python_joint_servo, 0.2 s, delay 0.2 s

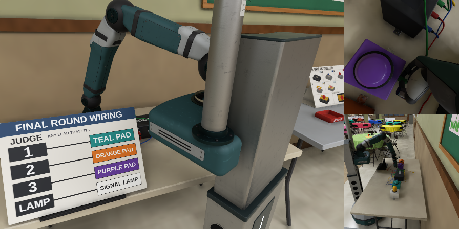R joints -20 64 93 17 145, 576 200 33, 42 52 -74, -39 -63 -67, 0, tips 14 36 105, 19 57 108, 6 45 63. Torso joints 738. Base. Camera -287 526 583, 64 -65 -41, -70 -71 4
arm.servo_j([-0.355, 1.122, 1.621, 0.295, 2.535])
arm.gripper.move(0.000)
arm.move_thumb(0.014, 0.036, 0.105)
arm.move_index(0.019, 0.057, 0.108)
arm.move_middle(0.006, 0.045, 0.063)
torso.move(0.738)
base.move(0.000, 0.000, 0.000)

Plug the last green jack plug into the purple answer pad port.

arm.servo_j([-0.353, 1.124, 1.609, 0.305, 2.526])
arm.move_thumb(0.016, 0.041, 0.103)
arm.move_index(0.020, 0.051, 0.106)
arm.move_middle(0.006, 0.046, 0.062)
